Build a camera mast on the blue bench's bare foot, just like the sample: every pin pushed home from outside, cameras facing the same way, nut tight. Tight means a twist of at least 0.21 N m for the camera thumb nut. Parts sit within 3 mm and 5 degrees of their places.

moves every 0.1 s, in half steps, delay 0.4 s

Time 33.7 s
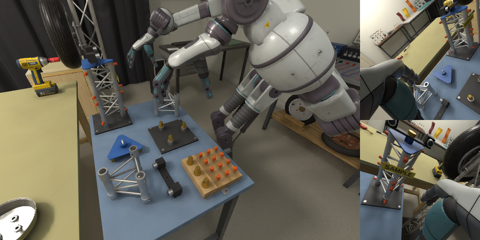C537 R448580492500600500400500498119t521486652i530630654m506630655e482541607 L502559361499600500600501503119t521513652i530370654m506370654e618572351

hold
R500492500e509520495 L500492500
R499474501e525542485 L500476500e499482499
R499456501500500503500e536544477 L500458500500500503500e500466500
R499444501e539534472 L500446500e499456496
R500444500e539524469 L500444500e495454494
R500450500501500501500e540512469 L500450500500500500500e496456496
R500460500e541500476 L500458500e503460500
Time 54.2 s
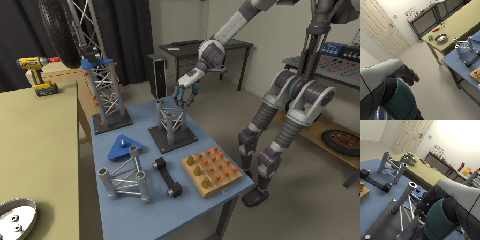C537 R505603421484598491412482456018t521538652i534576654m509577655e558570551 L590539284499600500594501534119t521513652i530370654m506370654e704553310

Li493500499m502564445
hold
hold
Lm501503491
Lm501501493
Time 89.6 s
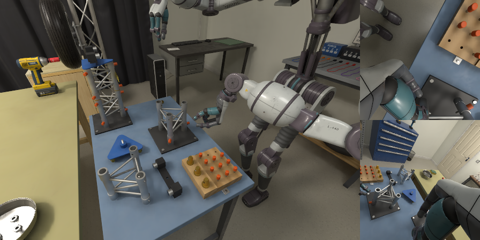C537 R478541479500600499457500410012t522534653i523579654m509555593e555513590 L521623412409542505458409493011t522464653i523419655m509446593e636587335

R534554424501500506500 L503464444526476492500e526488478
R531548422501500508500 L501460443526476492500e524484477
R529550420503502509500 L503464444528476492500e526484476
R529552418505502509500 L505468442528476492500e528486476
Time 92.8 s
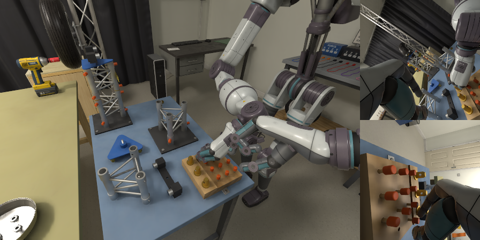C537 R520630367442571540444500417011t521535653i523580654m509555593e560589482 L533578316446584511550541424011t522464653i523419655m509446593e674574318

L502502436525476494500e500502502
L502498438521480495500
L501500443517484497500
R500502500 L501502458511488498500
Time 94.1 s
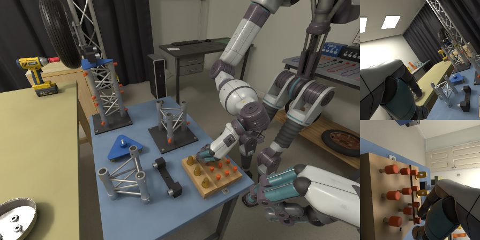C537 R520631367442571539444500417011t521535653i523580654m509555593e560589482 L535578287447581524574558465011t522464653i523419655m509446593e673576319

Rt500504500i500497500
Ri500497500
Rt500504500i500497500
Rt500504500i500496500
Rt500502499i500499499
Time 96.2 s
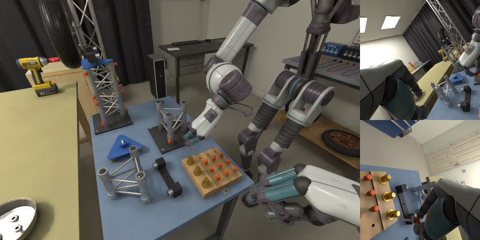C537 R505610366459587526443497418000t521544653i524574654m509554581e551584486 L535577287447581524574558465011t522464653i523419655m509446593e673576319

R406518558474496472500
R412524567472496473500
R419526576472496473500
R428530586472496473500
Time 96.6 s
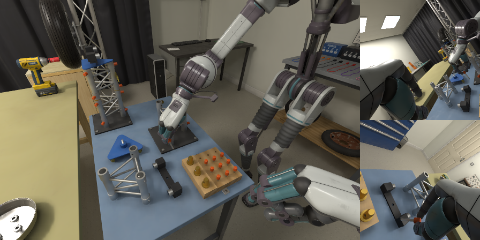C537 R484610371478597509444495417000t521544653i524574654m509555579e544579496 L535578287447581524574558465011t522464653i523419655m509446593e673576319

R433530591472498473500
R442534596474498475500
R450534599474498476500
R459536603474496476500
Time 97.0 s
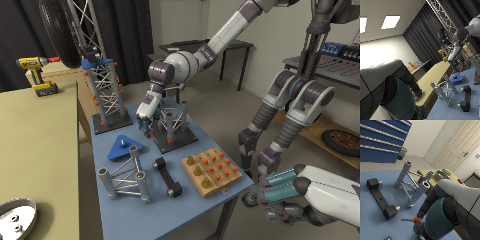C537 R464615386502599487445490417000t521544653i524574654m509555578e539572512 L535578287447581524574558465011t522464653i523419655m509446593e673576319

R467536602476496476500
R478536602476498476500
R486536601474498476500
R499538595474498475500 L500500500
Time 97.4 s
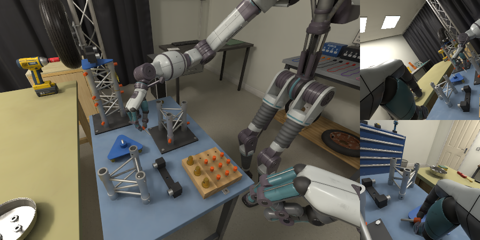C537 R453620404518594471445485418000t521544653i524574654m509555578e539570519 L535578287447581524574558465011t522464653i523419655m509446593e673576319

R511534581475498478500
R527526547480498483500
R538516514486498486500
R538508490
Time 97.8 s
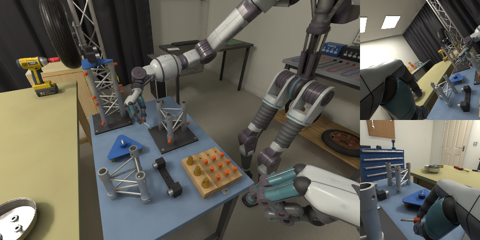C537 R448627426535582454444479420000t521544653i524574654m509555578e541571522 L535578287447582524574558465011t522464653i523419655m509446593e673576319

R529502484498498498500
R518500489
hold
hold
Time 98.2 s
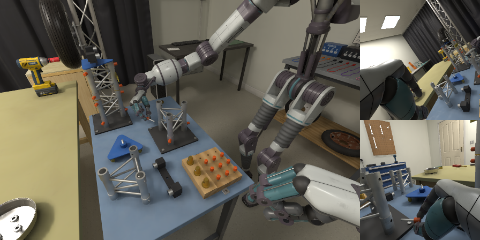C537 R455632436546567442441474424000t521544653i524574654m509555578e546575522 L535577288447582524574558465011t522464653i523419655m509446593e673576319

R500502500
hold
hold
R502498502500502500500
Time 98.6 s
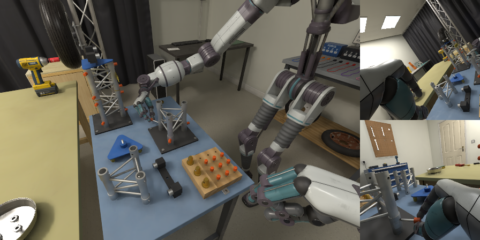C537 R458632434546567442441474423000t521544653i524574654m509555578e547576523 L535577287447581524574558465011t522464653i523419655m509446593e673576319

hold
R502500500
R503500496
R503502494
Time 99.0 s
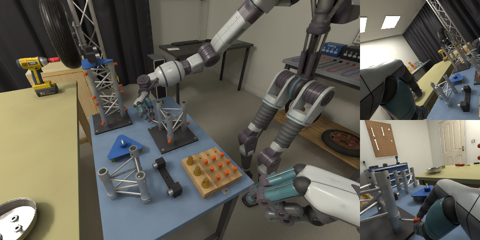C537 R458632434546567442441474423000t521544653i524574654m509555578e548576523 L535578287447582524574558465011t522464653i523419655m509446593e673576319

R503504494
R505502497
R506500499
hold
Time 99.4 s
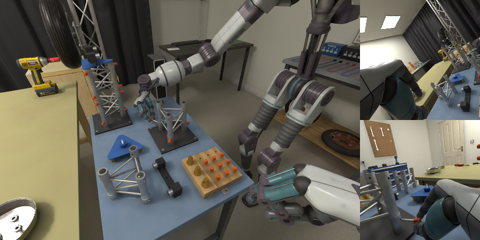C537 R458632434546567442441474424000t521544653i524574654m509555578e548576523 L535578287447582524574558465011t522464653i523419655m509446593e673576319

hold
Rt502507498i501493498
hold
hold
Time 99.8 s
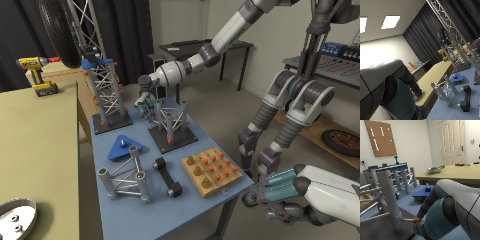C537 R459632433546567442441474424000t521544653i524574654m509555578e549577524 L535578287447581524574558465011t522464653i523419655m509446593e673576319

hold
R511498492
R521498485
R527500480
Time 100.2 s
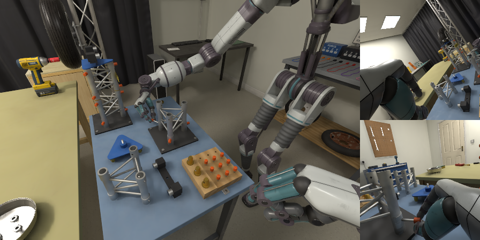C537 R459632433546567442441474424000t522544653i524574654m509555578e549577524 L535578287447582524574558465011t522464653i523419655m509446593e673576319

R529500480e520508515
R525500484
R516498488
hold
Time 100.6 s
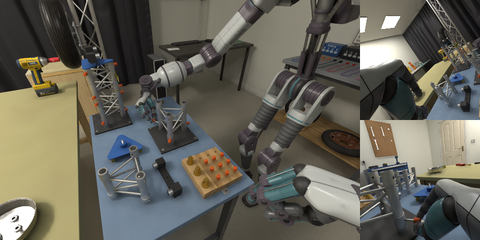C537 R462632431546567442441474424000t522544653i524574654m509555578e552578525 L535578287447582524574558465011t522464653i523419655m509446593e673576319

hold
hold
hold
hold
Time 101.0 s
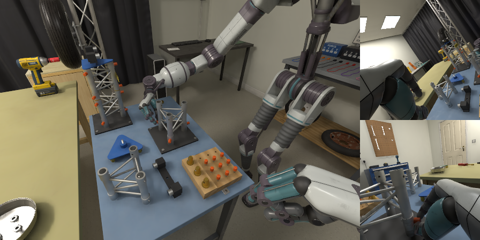C537 R467632428546567442441474424000t522544653i524574654m509555578e554579527 L535577287447581524574558465011t522464653i523419655m509446593e673576319

hold
hold
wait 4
Rt502506499i501494499 L493514519496500497500t500502500i500499500
Rt501502499i500498499 L487532541493502493500t500503500i500497500
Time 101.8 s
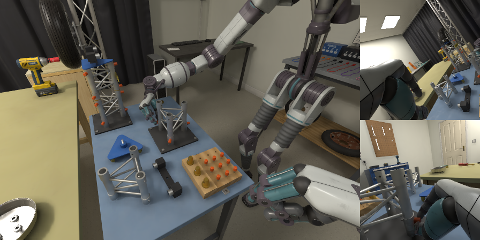C537 R467632428546567441441474424000t521545653i524574654m509555578e554579527 L535578287447582524574558465011t522464653i523419655m509446593e673576319

Rt500500499i500501500 L484544560488504488500
Rt500499500 L482550572484508485500
Ri500501500 L481554578484510483500t500501500
Rt500499500i500501500 L481554580485512481500
Rt500498500i499502500 L479554582483514479500
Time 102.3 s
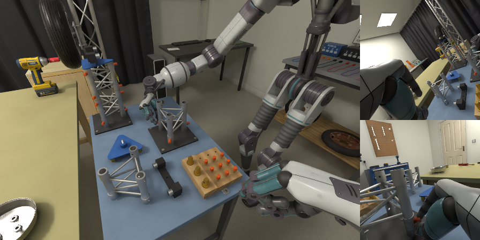C537 R467632428546567442441474424001t521544653i524574654m509555578e554579527 L533582293451584522576554462014t522466653i523418655m509445593e673576320

R498500502t500496500i499503500 L477552581485514477500
R480500513t500496500m500500502 L473554579486514475500
R463496529t501496500i500502500 L468556576486516475500e436506494
R463478543507500507500t501497500m500499509 L464562571488518474500e425510502
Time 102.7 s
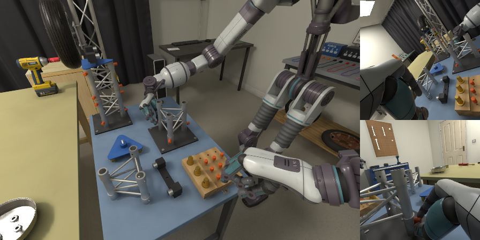C537 R467632428546567442441474424003t521543653i524576654m509555578e554579527 L530595310464592514578538450016t521467653i523416655m509445593e673576319

R473460554514498514500i500501500m500499506 L466566563488516474500
R490438563516496517500t500498501m500499510 L472562546489514478500
R507430568518496517500 L483562530492510485500
R514424567518496517500m500500506 L492556515497506491500
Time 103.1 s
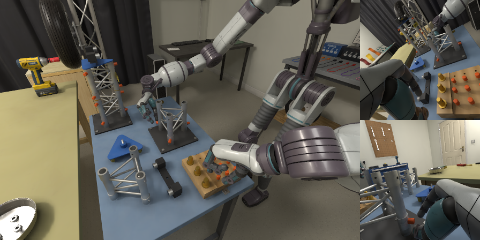C537 R462631432546567442441474424008t521538653i523579654m509555580e551578526 L524608327483598506577517438016t521467653i523416655m509445593e663576317

R514422565518496517500 L497546504
R512426567518496517500 L500538500
R509430568520496515500e509440582 L502530500
R507432570520496517500e506434578 L500516500
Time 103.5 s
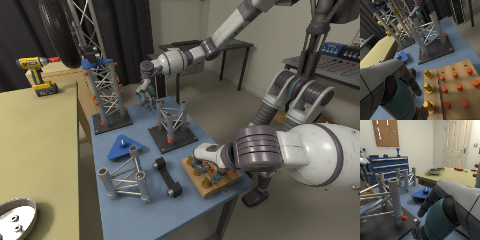C537 R461619446537580452446477419011t521536653i523580654m509554591e552571540 L519622336499600500572501431016t521467653i523416655m509445593e648578319

R503432571521496518500
R500436575523496518500 L500500500
R496438574523496520500
R493438572525496520500 L500500500
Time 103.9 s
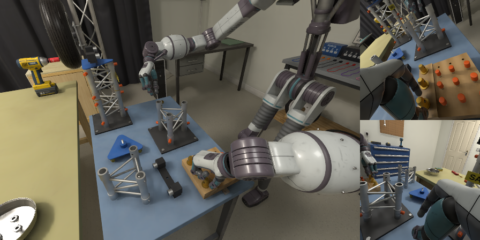C537 R463603462527590466451482415011t521535654i523580654m509554593e555560559 L519630336499600501572501430016t521467653i523416655m509445593e647579321

R491442569525496518500
R490448561520496515500
R492458549515498510500
R494468536511500508500
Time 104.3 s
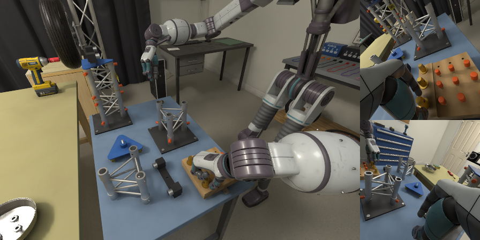C537 R462588481511598486456492411011t521536654i523580654m509554593e557541578 L519630336499600501572501430016t521467653i523416655m509445593e647579321

R496478526507500505500
R498488512
hold
R500500500
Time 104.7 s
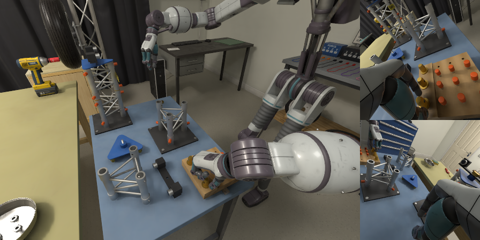C537 R460579492501600498457499410011t521536654i523580654m509554593e558530585 L519630336499600501572501430016t521467653i523416655m509445593e647579321

hold
Lt500498500i500501500
L500500500498500500500t500495500i500504500
L502500500t500495500
Lt500495500i500504500
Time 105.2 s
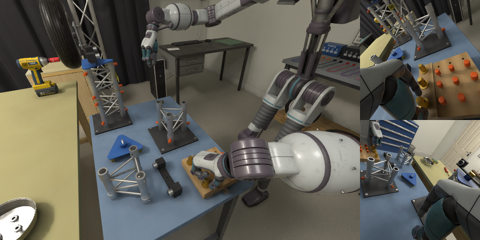C537 R460577494500600499457500410011t521536654i523580654m509554593e558529586 L519630336499600500572501430016t521467653i523416655m509445593e647579321

Lt500496500i500504500
Lt500496500i501504500
Lt500496500i501504500
Lt500499500i500501500
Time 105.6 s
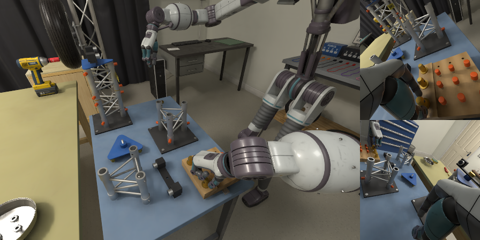C537 R460577494500600499457500410011t521536654i523580654m509554593e558529586 L520630336499600500572500430009t522462653i523420655m509445593e647579321

Lt500496499i500504499m500500499
Lt501491497i501508497m500501496
Lt501488496i502511496
Li502510497m500500496
L500496500i502511497m500500496
L500476500m500500496
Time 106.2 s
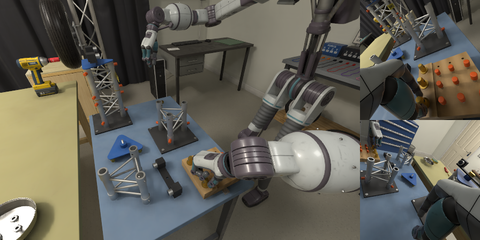C537 R460577494500600499457500410011t521536654i523580654m509554593e558529586 L520630336499600500572500430006t522460654i524423655m509445593e647579321

L498454500i501511497m500500496
L498442502500496500500m500500496
L499438506500492500500
L490434523496482499500m500500496e495504503
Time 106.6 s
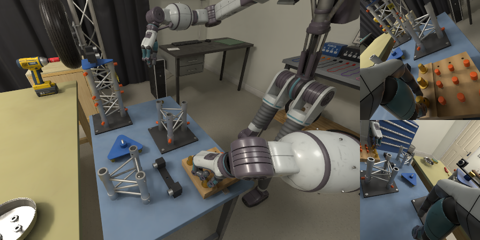C537 R460577494500600499457500410011t521536654i523580654m509554593e558529586 L520630336499600500572500430003t522458653i524423654m509446588e647579321

L479430541492472501500e487514518
L472434560492466501500e475522530
L464438571494464501500m500499498e461526540
L461446577494464499500e447530550
